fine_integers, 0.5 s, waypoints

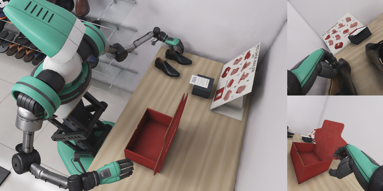R 467 -253 974, 26 58 -77, 68 46 57, 45, tips 14 17 125, 21 77 125, 4 77 126, -13 77 122, -27 79 109. L 434 673 838, 55 -4 -83, -83 5 -56, 11, tips 15 -36 125, 21 -63 125, 4 -60 126, -12 -54 122, -28 -57 110. Base. Camera 685 -552 1952, -24 56 -80, 92 40 1
46749,-25294,97350,-12375,-26731,-10537,4534,1445,1663,12482,2116,7677,12539,403,7717,12570,-1258,7746,12182,-2715,7923,10908,43429,67265,83846,-18314,19563,-5988,1070,1547,-3570,12451,2122,-6304,12507,370,-5977,12575,-1233,-5439,12162,-2761,-5731,10958,0,0,0

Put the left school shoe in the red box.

46759,-25282,97354,-12375,-26730,-10530,4529,1453,1673,12483,2121,7628,12532,407,7721,12566,-1255,7757,12182,-2722,7938,10907,43453,66949,85722,-18322,19567,-5989,0,1657,-4983,11994,2023,-5669,12361,464,-5457,12393,-1234,-5562,12164,-2763,-5740,10960,-8,2,0
